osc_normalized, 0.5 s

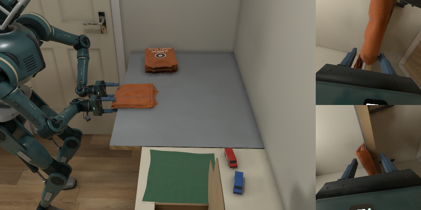R 460 49 799, 100 2 5, 5 2 -100, 66. L 458 182 800, 100 0 3, 3 -2 -100, 66. Base. Camera 761 -1245 1799, -4 79 -61, 100 4 -2

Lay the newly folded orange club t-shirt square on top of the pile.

[0.001, 0.002, 0.092, 0.000, 0.000, 0.000, -0.20, 0.007, -0.002, 0.091, 0.000, 0.000, 0.000, -0.20, 0.000, 0.000, 0.000]
